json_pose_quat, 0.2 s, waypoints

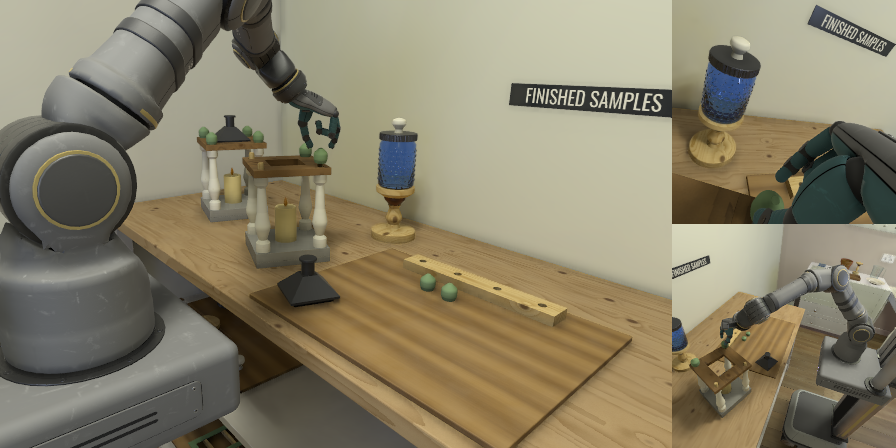R 567 261 1060, 23 26 -94, 77 -64 1, 17, tips 12 20 104, 12 61 105, 6 37 55. Base. Camera -38 -480 1199, 63 72 -30, 76 -65 2
{"arm": {"position": [0.567, 0.261, 1.060], "rotation": [0.070, -0.891, -0.417, -0.163], "gripper": 0.017, "thumb": [0.012, 0.020, 0.104], "index": [0.012, 0.061, 0.105], "middle": [0.006, 0.037, 0.055]}, "base": [0.000, 0.000, 0.000]}

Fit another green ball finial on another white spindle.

{"arm": {"position": [0.567, 0.261, 1.064], "rotation": [0.070, -0.891, -0.418, -0.163], "gripper": 0.018, "thumb": [0.012, 0.018, 0.104], "index": [0.013, 0.060, 0.106], "middle": [0.005, 0.037, 0.061]}}
